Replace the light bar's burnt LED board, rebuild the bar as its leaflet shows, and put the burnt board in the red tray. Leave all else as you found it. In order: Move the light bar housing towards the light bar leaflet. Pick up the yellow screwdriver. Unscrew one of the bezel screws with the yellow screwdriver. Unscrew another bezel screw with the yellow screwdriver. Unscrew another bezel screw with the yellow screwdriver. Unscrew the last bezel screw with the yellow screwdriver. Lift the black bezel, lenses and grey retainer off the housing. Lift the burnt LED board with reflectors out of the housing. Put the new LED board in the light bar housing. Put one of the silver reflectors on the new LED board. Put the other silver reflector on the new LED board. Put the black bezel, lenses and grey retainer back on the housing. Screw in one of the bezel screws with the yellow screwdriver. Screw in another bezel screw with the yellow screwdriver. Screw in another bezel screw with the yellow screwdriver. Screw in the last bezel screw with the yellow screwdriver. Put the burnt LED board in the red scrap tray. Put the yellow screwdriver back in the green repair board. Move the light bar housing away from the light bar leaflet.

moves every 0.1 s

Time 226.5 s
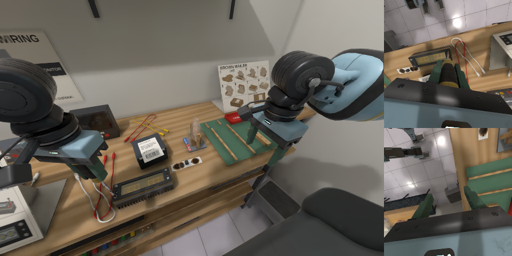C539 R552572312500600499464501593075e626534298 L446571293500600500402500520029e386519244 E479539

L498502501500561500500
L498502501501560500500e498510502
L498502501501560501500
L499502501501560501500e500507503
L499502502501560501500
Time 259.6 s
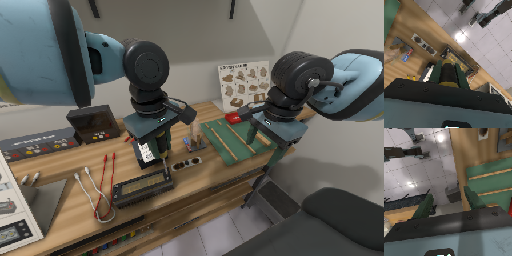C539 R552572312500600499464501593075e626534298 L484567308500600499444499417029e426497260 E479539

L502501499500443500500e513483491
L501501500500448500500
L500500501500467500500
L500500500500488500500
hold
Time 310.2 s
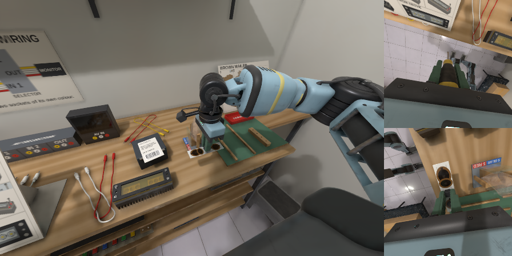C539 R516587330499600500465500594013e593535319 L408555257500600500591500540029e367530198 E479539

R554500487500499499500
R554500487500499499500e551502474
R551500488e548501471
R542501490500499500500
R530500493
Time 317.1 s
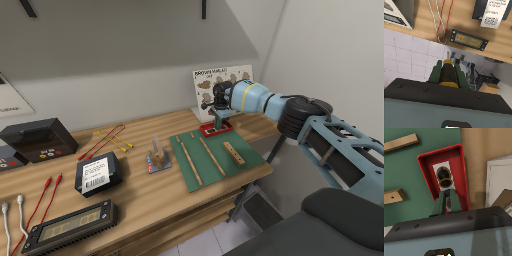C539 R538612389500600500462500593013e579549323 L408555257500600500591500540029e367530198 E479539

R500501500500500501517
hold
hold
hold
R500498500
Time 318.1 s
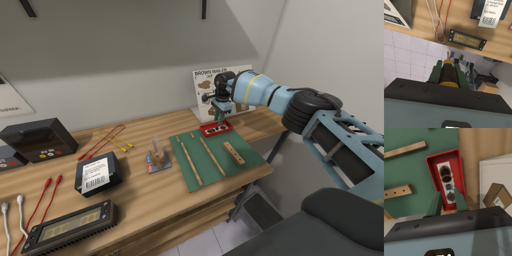C539 R538599388499600500462500593030e581545323 L410555258502600501591497540029e367530198 E479539

R491460484498500504525e512480497 L523497512503501493500
R484466471497500507500 L529497516503501492500
R479471460496500509500 L533497518504501491500
R475474454495501510500 L534497519505501489500
R473475451495501511500 L535497520505500489500e504494517
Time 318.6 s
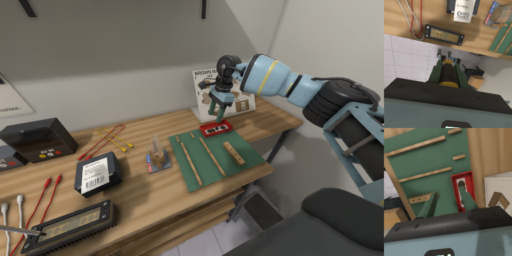C539 R527582369484599494463500593055e591537320 L426553267519598508590479538029e368528207 E479539

R472474450495500512500 L535498520504500489500
R473474450495500512500 L535498520504501489500
R473475450494500512500 L535499520505501489500
R472474449494500512500 L535499520505501490500
R471473448495500512500e510495495 L536500520505501490500e506501521
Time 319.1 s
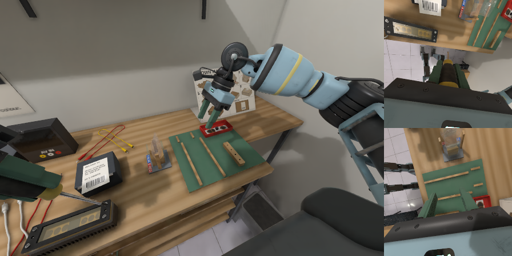C539 R512568342464592486463500593055e600537317 L446553278538591514585459534029e371528219 E479539

R471473448495500513500e507494496 L536500521505500489500e507500520
R472473449494500513500 L536500521504500489500e507502521
R472474450494500512500 L536501521504501489500e508505523
R472474451495500512500 L537502521505501489500e508506522
R473474451495500512500 L535502520505500490500e509506522
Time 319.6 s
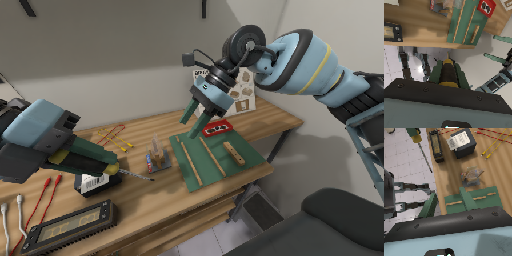C539 R498553314444580479464500593055e602533315 L466553288556580521575441529029e375529231 E479539

R474474452495500512500 L532502518504500491500e509506521
R478478461496500510500 L526502515503501492500e507507516
R485485472497500507500 L517502510503501495500
R491491484498500504500 L509501505502500498500
R496496493 L503500502
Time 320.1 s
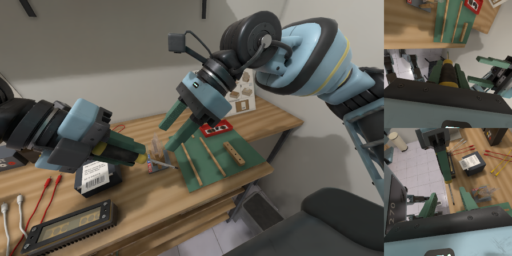C539 R489545299434571475464500593055e599531316 L476554294563574524569432526029e379531239 E479539

R499499498499500501500
hold
hold
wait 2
R497503500
R493505500
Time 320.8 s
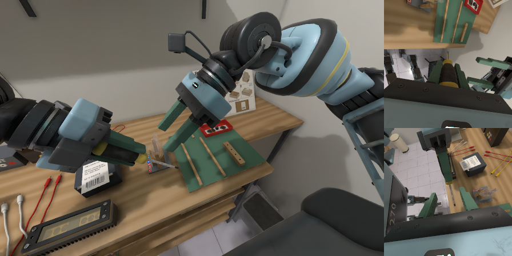C539 R488545299434571474464500593055e598531317 L476554294563574524569433526029e379531239 E479539

R487509498
R483513497501500500500 L500500500500500499500
R482515496
R483516495
R484516494
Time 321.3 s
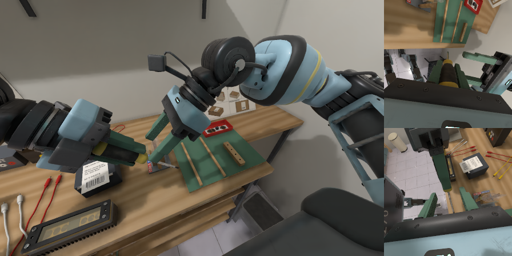C539 R480552297434571475464500593055e591532319 L476554294564573524569432526029e379532239 E479539

R486515495
R490511496
R494507498
R497503499
hold
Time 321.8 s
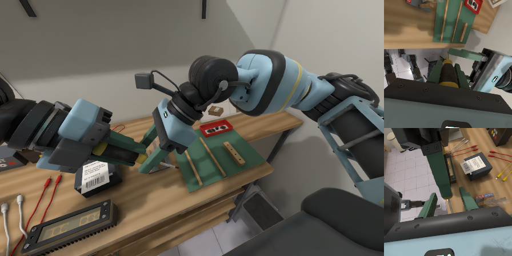C539 R475557295434571475464500593055e587534321 L476554294564573524569432526029e379532239 E479539

hold
R500500500500500500460
R500500500500500500460
R500500500500500500460
R500500500500500500467
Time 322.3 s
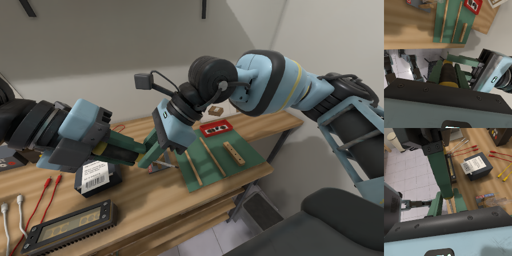C539 R475557295434571475464500593027e587534321 L476554295564573524569432526029e379532239 E479539

hold
hold
L500500499500500500526
hold
hold
hold
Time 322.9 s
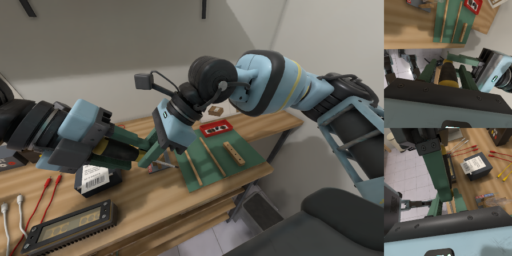C539 R475557295434571475464500593026e587534321 L476554294564573524569432526055e379532239 E479539

L500499500
L497496499
L493492497
L487485495
L481478493
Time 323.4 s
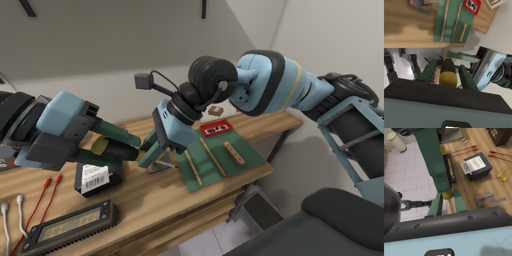C539 R475557295434571475464500593026e587534321 L472549293564573524568432526055e378531236 E479539

R502501500 L478474491
R505504502 L476475490499500501500e493491482
R512510506501498500500 L473483488498500505500e494491483
R521515511503495499500 L469492485497501509525e494493483
R532519518506488497500 L464504482494501513500e494495483
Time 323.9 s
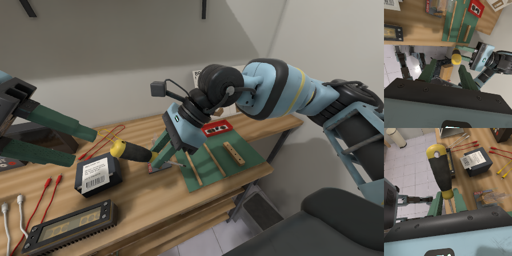C539 R482562298436572474459497591026e592537320 L457541286557580521575439528062e374528227 E479539

R540521525509482495500 L460512479493500517500e495493482
R545522530511479494500 L458517477492500519500e495494482
R548521531512477494500 L457518477492500520500
R549522532513475494500 L456518477492500521500
R549522532513475494500e516502492 L457518477492500520500
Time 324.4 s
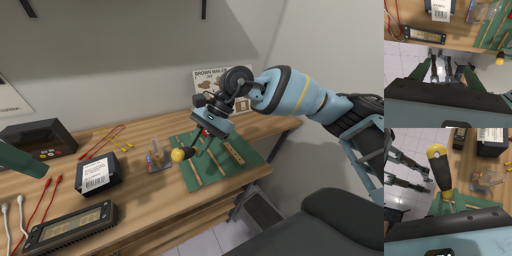C539 R507575315456584468425485564026e604544315 L434549274525596509590473534080e371526218 E479539

R548521532513476494500 L459517477492500520500
R547520532512477494500 L461515479493500519500e497500487
R548520534513477494500 L471511485495500514500e498498489
R549521535513476494500 L482507491496500509500e499499495
R549521535513476494500 L492503496
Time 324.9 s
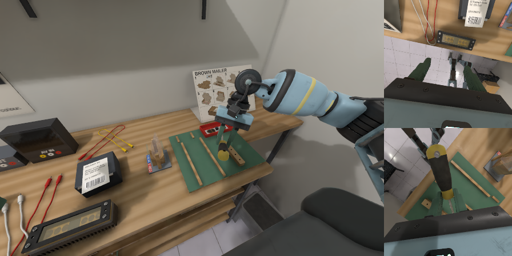C539 R533586333478594475404484522026e612545311 L418555266500600500594500535080e369526211 E479539

R549522535513476494500
R548521536514476494500
R548521536514477493500
R546521535513477494500
R542521533512479495500e513501490
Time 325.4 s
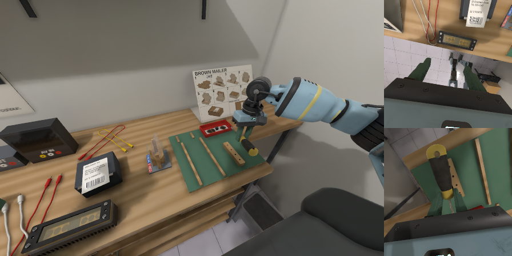C539 R559597351496600492403494476026e619548306 L418555266500600500594500535080e369526211 E479539

R532524525509484496500e510501492
R520526515506490497500
R509526508504495498500
R503526503
R500521501
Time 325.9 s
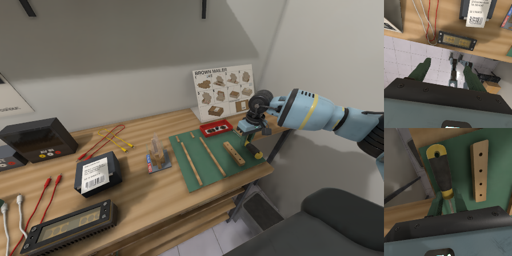C539 R566611357500600500407500463026e622550303 L418555266500600500594500535080e369526211 E479539

R499517500
R499511500
R500506500
hold
hold
R500503500
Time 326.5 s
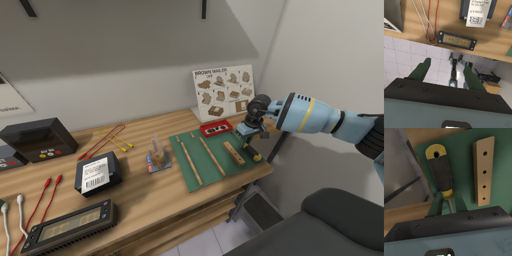C539 R566614357500600500407500463026e622551304 L418555266500600500594500535080e369526212 E479539

R500502500500500500516 L500500500
R500501500
hold
hold
hold
R500496500
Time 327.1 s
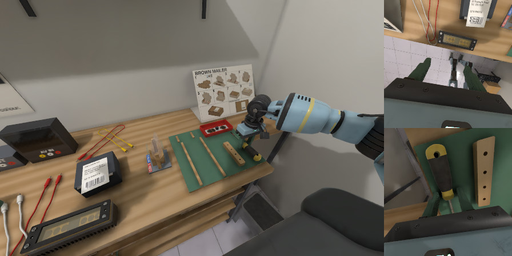C539 R566614357500600500407500463042e622551303 L418555266500600500594500535080e369526211 E479539

R500492500
R500484500
R500477500499500500538
R500469499
R499464498500501500500
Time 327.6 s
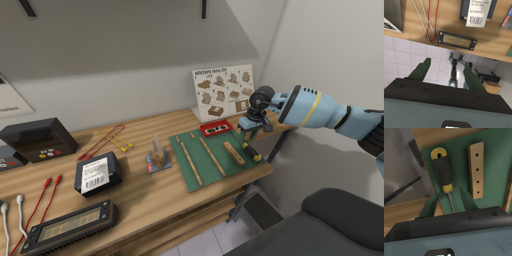C539 R566604357500600500407500463061e622548303 L418555266500600500594500535080e369526211 E479539

R493465495500506500500
R485471490500512500500
R474481482500520500500e494492505
R464490475500527500500
R459494471499531500500
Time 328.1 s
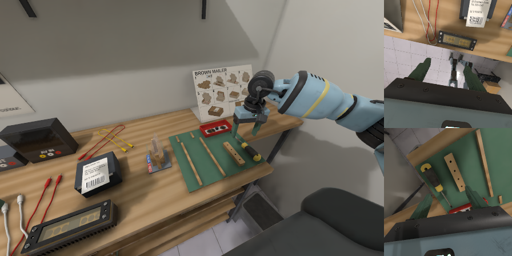C539 R555591350500600501400500491080e619545306 L418555266500600500594500535080e369526211 E479539

R459496470499532500500
R459496471499532500500
R460496472500532500500
R459496471500533500500e475493515
R458496470500533500500e470493516
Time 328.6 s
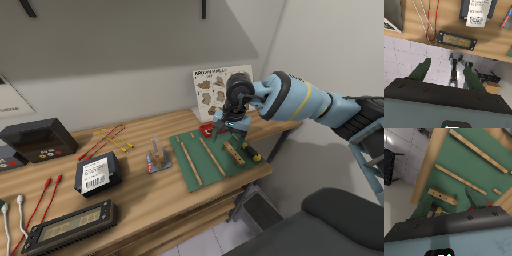C539 R533589334500600500413500550080e607543314 L418555266500600500594500535080e369526211 E479539

R458496470499533500500e466495516
R458496471499533500500
R459495472500533500500
R460495471500532500500
R460496471500532501500
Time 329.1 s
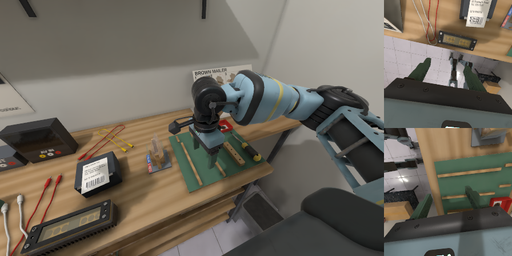C539 R510586317501600500457500590080e587541322 L418555266500600500594500535080e369526211 E479539

R459496471500532501500
R461496472500531500500
R465496475500528500500e461490502
R473497481500521500500
R483498488500514500500
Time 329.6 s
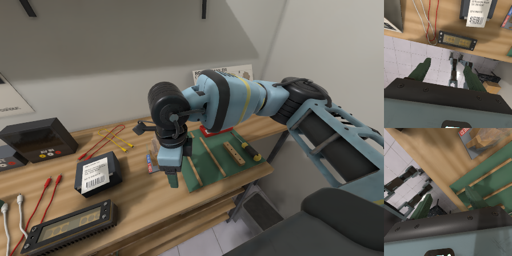C539 R491584304501600500508500600080e566537324 L418555266500600500594500535080e370526211 E479539

R492499495500507501500
R498500499
hold
R500500500500500500500
B500501501
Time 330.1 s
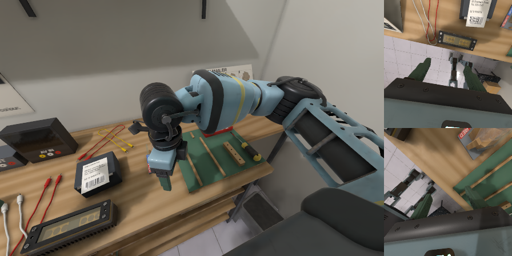C539 R489584302500600500515500599080e563536324 L418555266500600500594500535080e369526211 E479539

B501503508
B504506520
B506510535
B508514548
B510518558
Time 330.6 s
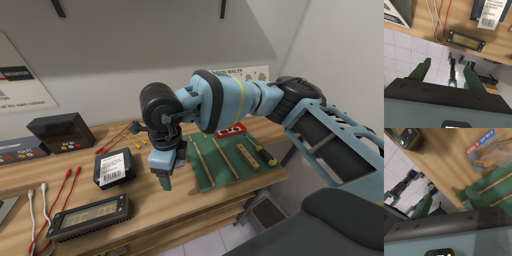C539 R489584302500600500514500599080e559536325 L418555266500600500594500535080e368526208 E479539

R499500499 B512520566
B512521571
B512522573
B512522572
B511520567
